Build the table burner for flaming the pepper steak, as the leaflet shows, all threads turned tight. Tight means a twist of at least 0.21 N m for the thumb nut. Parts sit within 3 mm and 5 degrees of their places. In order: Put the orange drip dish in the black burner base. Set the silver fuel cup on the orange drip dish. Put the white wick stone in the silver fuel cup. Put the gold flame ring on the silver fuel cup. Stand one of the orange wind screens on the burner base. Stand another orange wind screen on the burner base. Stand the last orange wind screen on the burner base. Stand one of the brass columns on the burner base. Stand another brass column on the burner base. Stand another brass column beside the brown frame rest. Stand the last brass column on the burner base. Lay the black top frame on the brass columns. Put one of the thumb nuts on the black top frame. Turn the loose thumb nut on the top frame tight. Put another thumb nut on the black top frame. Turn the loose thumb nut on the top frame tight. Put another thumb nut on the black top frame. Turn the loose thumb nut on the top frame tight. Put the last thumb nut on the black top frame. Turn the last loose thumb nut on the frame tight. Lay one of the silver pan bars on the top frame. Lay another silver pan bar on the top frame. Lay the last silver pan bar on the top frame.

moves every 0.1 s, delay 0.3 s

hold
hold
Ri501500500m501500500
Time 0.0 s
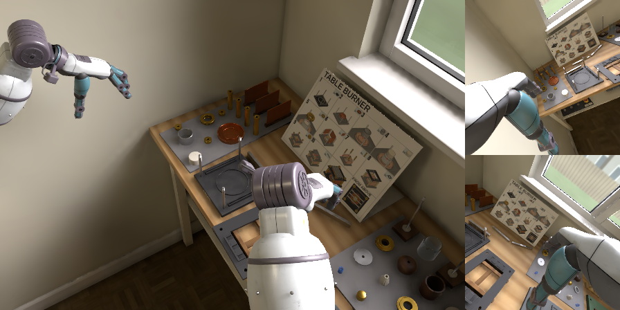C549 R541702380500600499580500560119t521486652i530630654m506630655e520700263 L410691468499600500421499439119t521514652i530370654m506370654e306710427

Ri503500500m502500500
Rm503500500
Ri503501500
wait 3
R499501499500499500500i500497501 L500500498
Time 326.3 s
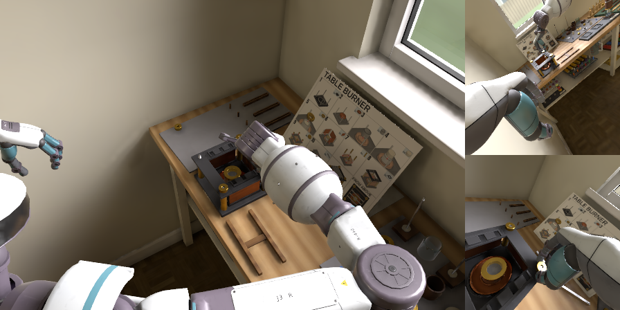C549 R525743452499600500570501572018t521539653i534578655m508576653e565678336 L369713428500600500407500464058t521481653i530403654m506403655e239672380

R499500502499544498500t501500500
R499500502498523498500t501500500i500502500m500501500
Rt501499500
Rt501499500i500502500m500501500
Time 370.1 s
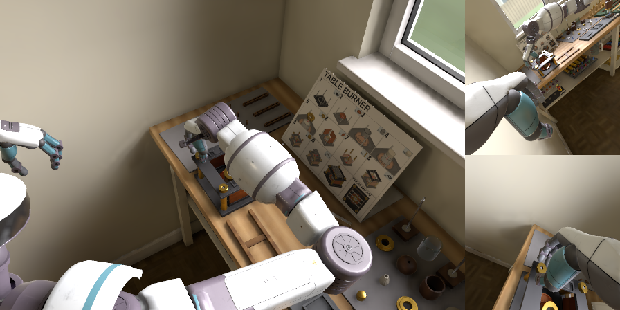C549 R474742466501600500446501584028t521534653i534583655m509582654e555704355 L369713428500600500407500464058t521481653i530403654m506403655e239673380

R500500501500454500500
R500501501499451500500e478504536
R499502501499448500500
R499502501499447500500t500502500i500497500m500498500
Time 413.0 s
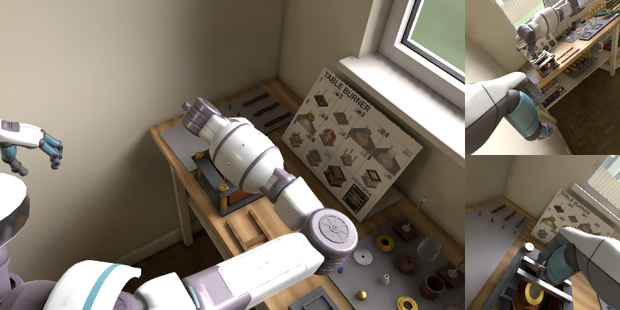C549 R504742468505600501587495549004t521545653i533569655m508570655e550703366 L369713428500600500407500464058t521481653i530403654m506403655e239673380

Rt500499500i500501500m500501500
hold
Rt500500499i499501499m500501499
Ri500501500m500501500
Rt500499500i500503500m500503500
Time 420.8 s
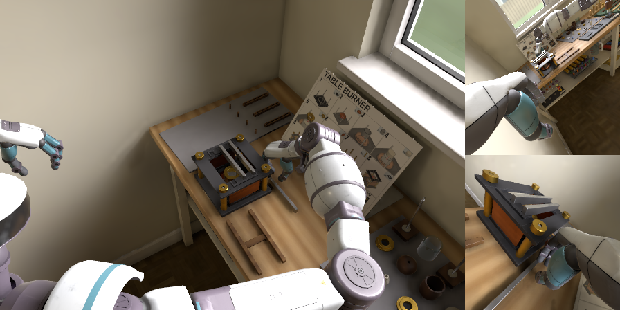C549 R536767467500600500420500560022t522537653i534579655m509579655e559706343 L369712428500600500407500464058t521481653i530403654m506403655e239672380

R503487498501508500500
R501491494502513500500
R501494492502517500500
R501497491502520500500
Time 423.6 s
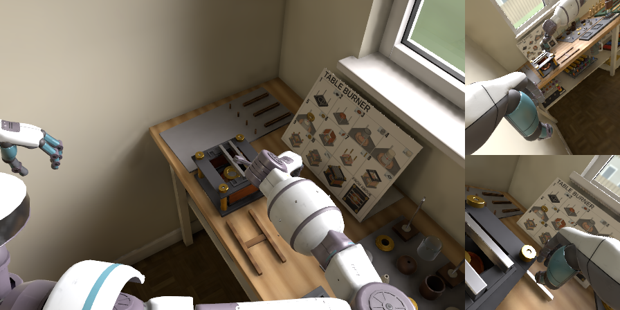C549 R542758448511599509571485569022t522537653i534579655m509579655e566698320 L369713428500600500407500464058t521481653i530403654m506403655e239672380

R500509496500510500500
R499508498500505499500
hold
hold
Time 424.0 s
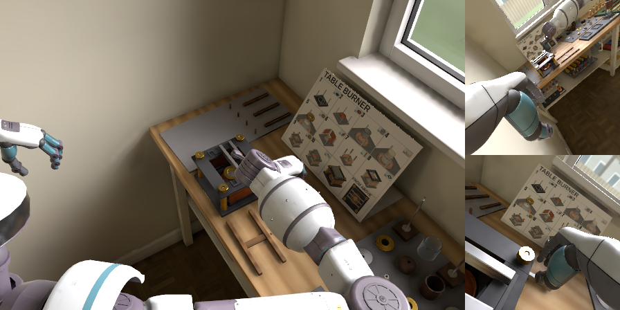C549 R542760446513599509584484552022t522537653i534579655m509579655e565701325 L369713428500600500407500464058t521481653i530403654m506403655e239673380

R500499500499500500500
hold
hold
hold
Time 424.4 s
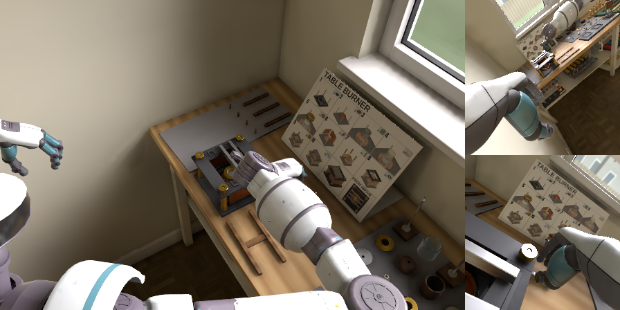C549 R542761446514599508585484551022t522537653i534579655m509579655e565702325 L369713428500600500407500464058t521481653i530403654m506403655e239673380

R500495500
R500490500
R500490500
hold
R500500500
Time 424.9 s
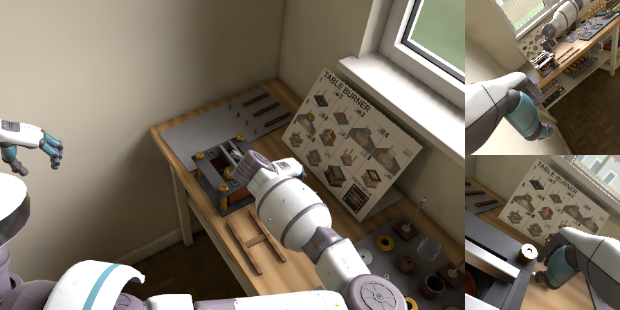C549 R542760446514599508585484551022t522537653i534579655m509579655e565701325 L369713428500600500407500464058t521481653i530403654m506403655e239673380

hold
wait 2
Rt500498500i500503500m500500499
Rt499488502i498515502m499491493
Rt499471503i495532503m498477471
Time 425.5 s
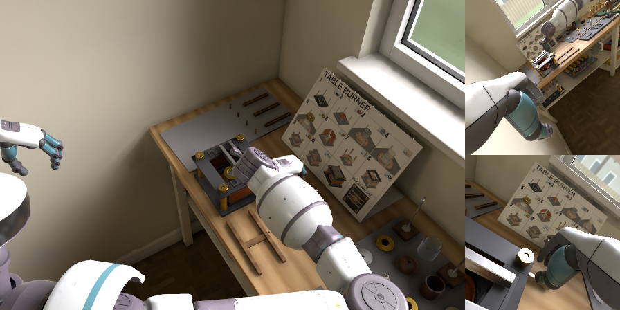C549 R542758446514599508585484551022t522537653i534579655m509579655e565701325 L369713428500600500407500464058t521481653i530403654m506403655e239673380

Rt500460500i492541499m499478454
Rt501462496i491533495m500489453
Ri493519495m501496471
Ri496508497
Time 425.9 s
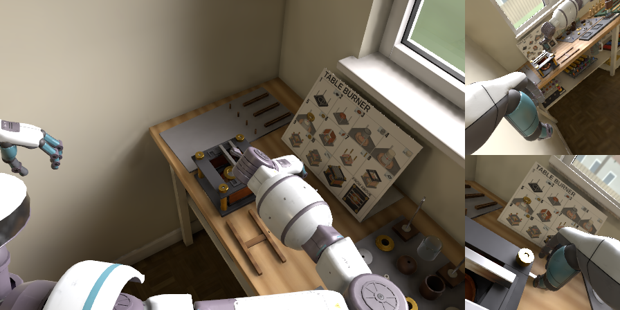C549 R542758446514599508585484551053t521510656i529610658m507557625e565701325 L369713428500600500407500464058t521481653i530403654m506403655e239673380

Rm501499493
hold
Rt500504501i499499500m500501497
R499497502499500503500t500510501i499497500
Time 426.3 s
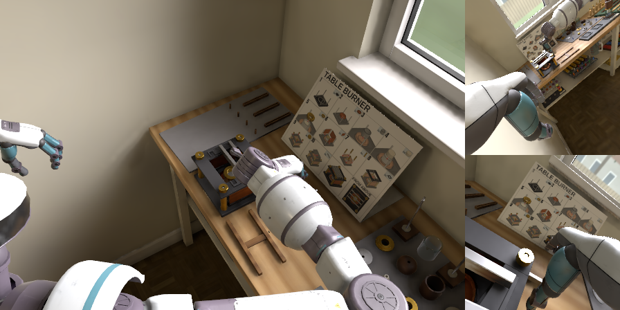C549 R542758446514599508585484551082t522487652i522626654m508553596e565701325 L369713428500600500407500464058t521481653i530403654m506403655e239673380

R498494506497499506500t500513501i500495500
R497495508496499507500t500513501i500494500
R497501507496499506500t500511500i500495498
R497504504t500511500
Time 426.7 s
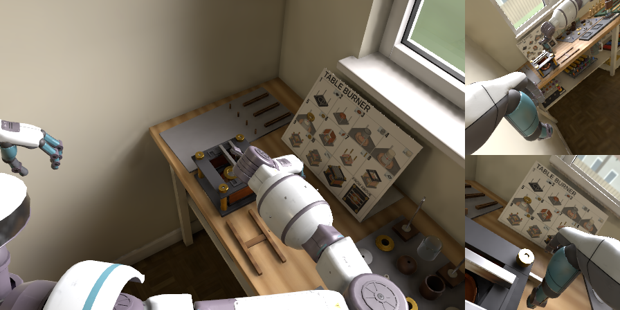C549 R541757446510599506585488551069t522496653i522617656m508554593e565701326 L369713428500600500407500464058t521481653i530403654m506403655e239673380

Rt500511500
R500500500t500512500i500498499
Rt500511500i500493500
Rt500510500i500490500
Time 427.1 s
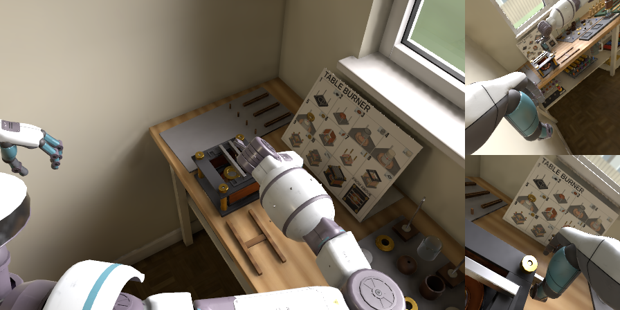C549 R540758448505600503585495552053t522510653i522612655m508554593e564701328 L369713428500600500407500464058t521481653i530403654m506403655e239673380

Rt500509500i500489500
Rt500508500i500489500
Rt500508500i500489500
R500500500500500501500t500508500i501489500
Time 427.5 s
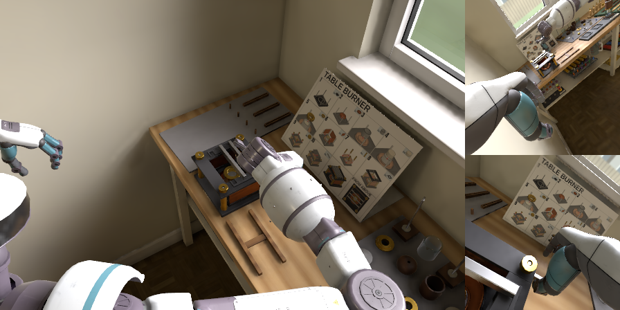C549 R540757448505600503585494552035t522522653i522602654m508554593e564701328 L369713428500600500407500464058t521481653i530403654m506403655e239673380

Rt500508500i501489500
Rt500509500i501489500
Rt500507500i501489500
Rt500502500i500496500
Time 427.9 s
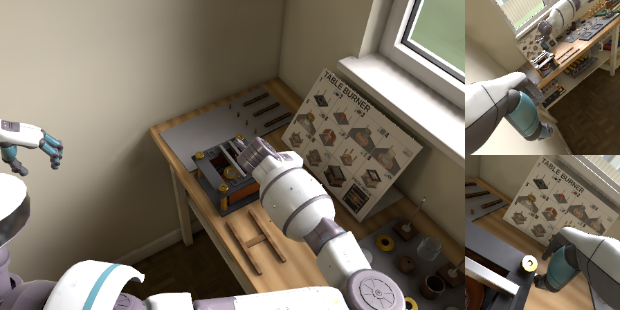C549 R540757448504600503585495552019t522532653i522588655m508554593e564701328 L369713428500600500407500464058t521481653i530403654m506403655e239673380

Rt500502500i501496500
Rt500503499i500497499
Rt500499500i500501500
Rt500501500i500499500
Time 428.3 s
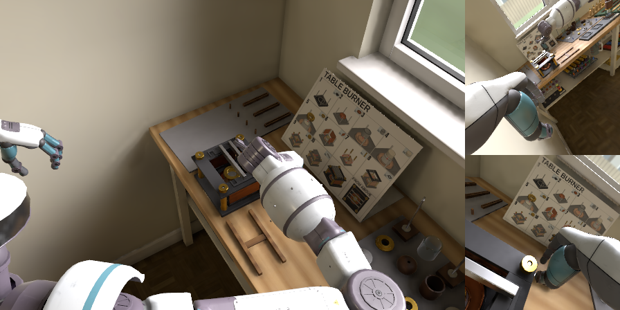C549 R540757448504600503585495552009t522538653i523580655m508554593e564701328 L369713428500600500407500464058t521481653i530403654m506403655e239673380

Rt500506499i501494499m500500499
Rt501515496i502485496m500499496
Rt500499500i500501500m500500501
Ri499506502m500500502
Ri499508503
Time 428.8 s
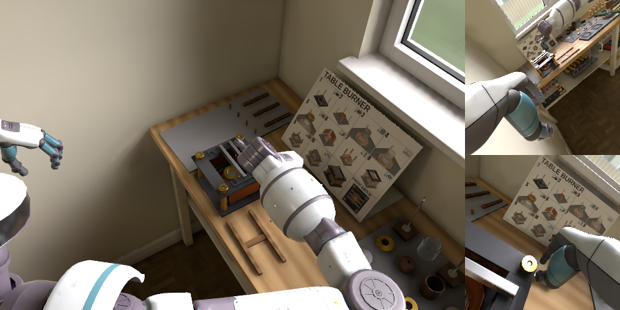C549 R540757448504600503585495552002t522542652i524575654m508554592e564701328 L369713428500600500407500464058t521481653i530403654m506403655e239673380

hold
hold
hold
Ri500501500
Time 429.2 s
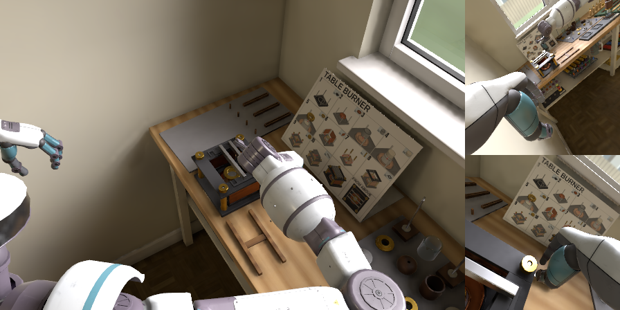C549 R540757448504600503585495552006t522539653i524577655m508554593e564701328 L369713428500600500407500464058t521481653i530403654m506403655e239673380

Rt499492502i500511502m500501506
Rt499475504i501525503m499505529
Rt500458501i504536501m498542555
Rt501457497i508536498m500571551
Rt501470495i507526496m501567529
Ri506516497m503538506
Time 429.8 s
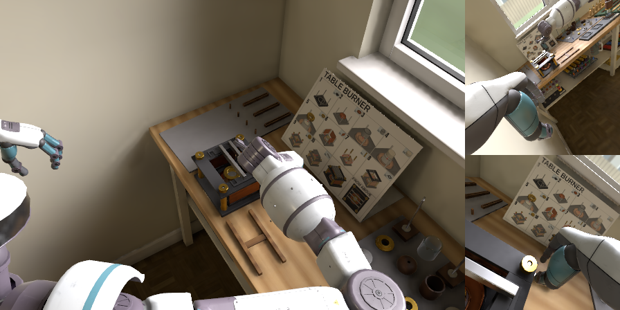C549 R540757448504600503585495552031t521524656i524595658m508555613e564701328 L369713428500600500407500464058t521481653i530403654m506403655e239673380

Rm502513500
hold
Rt500506502i501498501m500500499
R501502498501500498500t500510501i500493501m500495499
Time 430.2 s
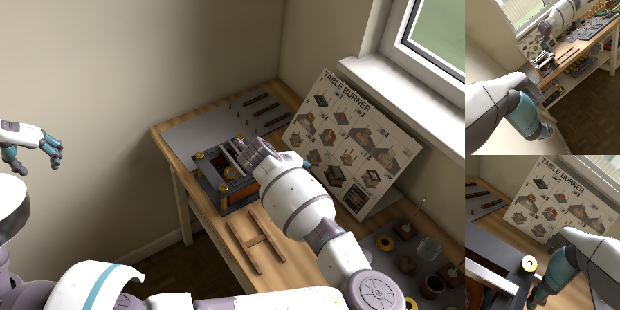C549 R540757448504600503585495552119t522487652i533627655m508627655e564701328 L369713428500600500407500464058t521481653i530403654m506403655e239673380

R502504497502500497500t500512501i500489501m500492500
R502507495502501496500t500511500i500489500m500490500
R502506495503501495500t500510500i500490500m500489501
R502507495503501495500t500511500i500490500m500489500
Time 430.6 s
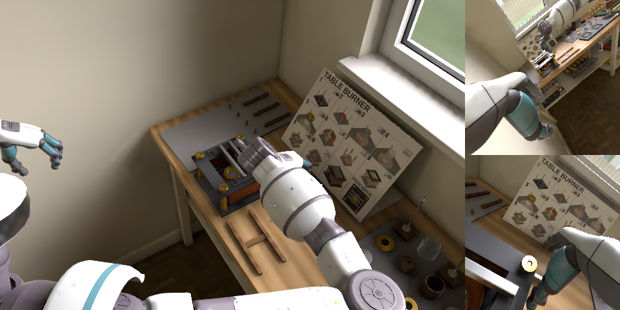C549 R540758448506600503585493552110t522494654i534624655m509626654e565701327 L369713428500600500407500464058t521481653i530403654m506403655e239673380

R502506496502500496500t500511500i500490500m500489500
R501504497501500498500t500511500i500489500m500489500
Rt500511500i500489500m500489500
Rt500510500i500489500m500489500
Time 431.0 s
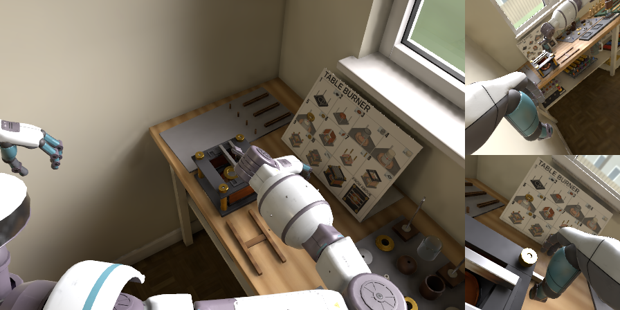C549 R542760446512599507585486551083t522507653i534610655m509612655e565702326 L369713428500600500407500464058t521481653i530403654m506403655e239673380

Rt500509500i500489500m500489500
Rt500508500i500489500m500489500
Rt500509500i500489500m500489500
Rt500509500i500489500m500489500e501493502
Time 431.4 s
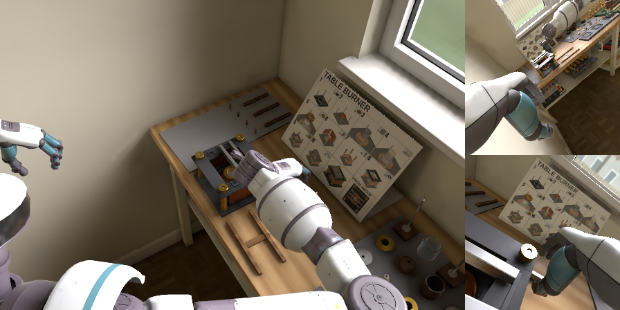C549 R542761446513599508585485551057t522520653i534596655m509599655e565702325 L369713428500600500407500464058t521481653i530403654m506403655e239673380

Rt500510500i500494500m500489500e502488502
Rt500503500i500495500m500495500e502486503
Rt500504500m500496500e502487502
R501500500t500501499i500497499m500499499e502487502
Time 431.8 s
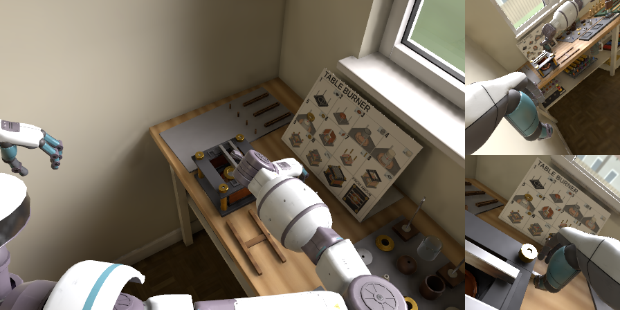C549 R542761446513599508585485551033t522530653i534582655m509585655e565700326 L369713428500600500407500464058t521481653i530403654m506403655e239673380

Rt500507498i500496498m500496498e501488503
Rt500502500i500500499m500499500e501488503
Rt500503500i500499500m500499500e501488503
Rt500506499i499498500m500497500e501488503
